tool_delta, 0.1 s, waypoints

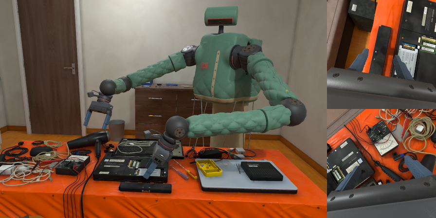R -335 358 1130, -24 85 -47, -89 0 46, 110. L -51 446 842, -52 86 2, 3 0 100, 63. Camera 530, 1 23 97, 100 -2 0

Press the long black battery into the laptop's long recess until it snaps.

R500500500500502500500 L497500515
